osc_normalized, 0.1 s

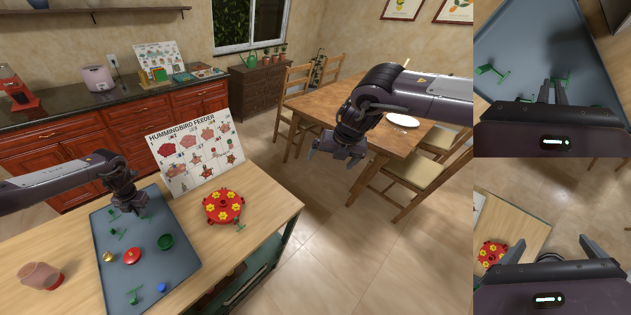R 549 -340 283, 27 -11 -96, -38 -92 -1, 110. L 552 353 38, 0 0 -100, -10 -99 0, 10. Base. Camera 141 -6 681, 75 -5 -66, -7 -100 0

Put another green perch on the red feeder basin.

[0.000, 0.000, 0.000, 0.000, 0.000, 0.000, -1.00, 0.000, 0.000, 0.000, 0.000, 0.000, 0.000, 0.90, 0.000, 0.000, 0.000]
